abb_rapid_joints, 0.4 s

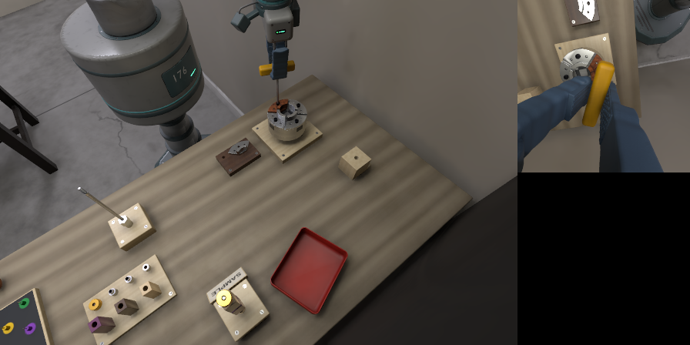R joints 2 24 121 1 35 -39, 486 -11 198, 1 1 -100, -60 80 0, 16. Torso joints 249. Base. Camera 721 -476 621, -29 42 -86, 88 47 -7
MoveAbsJ [1.5,24.0,120.7,0.8,34.6,-38.7], vmax, fine, tool0;
g_MoveTo 16.4;
Set_torso [249.2];
Set_base [0.0,0.0,0.0];

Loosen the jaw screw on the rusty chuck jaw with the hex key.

MoveAbsJ [2.3,24.0,120.6,0.7,35.6,-90.6], vmax, fine, tool0;
g_MoveTo 0.3;
Set_base [0.0,0.1,0.0];
